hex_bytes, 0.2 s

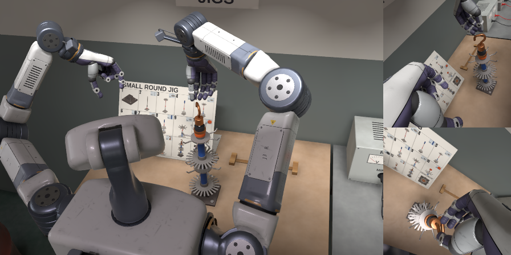R -39 633 935, -16 91 -39, 36 42 83, 14, tips 15 33 124, 21 61 125, 4 61 125, -12 61 121, -28 64 109. L -289 596 944, 15 97 -21, -81 0 -59, 36, tips 15 -12 125, 15 -82 125, 7 -44 74, -10 -41 66, -21 -39 60. Base. Camera 1075, -5 63 78, 100 8 0

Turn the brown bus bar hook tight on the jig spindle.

8027D78117F55992CBDAD8008008008008008008008008007FA8108088008008008008008008008008009E4800800800800800800800800800800800800800800800800800800
